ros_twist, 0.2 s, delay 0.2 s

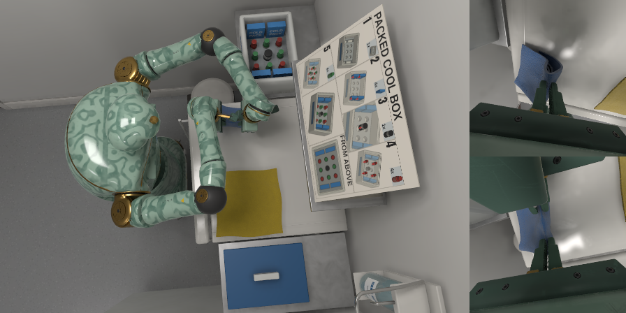R 443 78 91, 28 9 -96, -2 -99 -10, 4. L 513 76 90, -26 11 -96, -3 -99 -11, 8. Base. Camera 470 -306 1277, 1 21 -98, 100 -5 0

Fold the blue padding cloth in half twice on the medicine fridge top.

right_twist: {linear: {x: 0.001, y: -0.080, z: -0.050}, angular: {x: 0.12, y: -0.02, z: 0.00}}
right_gripper: {position: 0.000}
left_twist: {linear: {x: -0.004, y: -0.080, z: -0.052}, angular: {x: 0.10, y: 0.01, z: 0.00}}
left_gripper: {position: 0.004}
cmd_vel: {linear: {x: 0.000, y: 0.000}, angular: {z: 0.00}}
